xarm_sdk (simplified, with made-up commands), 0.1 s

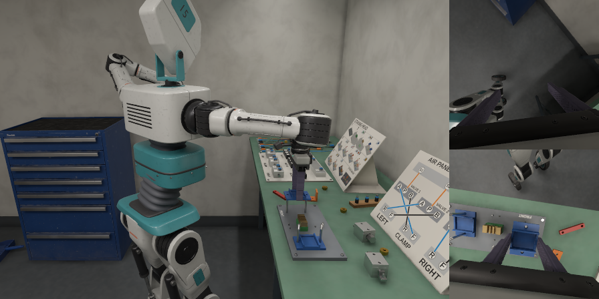R 381 -350 96, 0 0 -100, 70 72 0, 68. L 345 369 210, 0 0 -100, 98 17 0, 128. Base. Camera -550 -954 602, 65 70 -29, 73 -68 -2
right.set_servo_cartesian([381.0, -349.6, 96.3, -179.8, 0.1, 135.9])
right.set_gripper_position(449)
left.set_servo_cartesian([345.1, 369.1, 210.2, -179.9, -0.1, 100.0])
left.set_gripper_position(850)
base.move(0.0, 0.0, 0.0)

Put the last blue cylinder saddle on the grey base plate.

right.set_servo_cartesian([381.0, -349.6, 80.2, -179.8, 0.1, 135.9])
right.set_gripper_position(369)
left.set_servo_cartesian([345.0, 369.2, 210.2, -179.9, -0.1, 100.0])
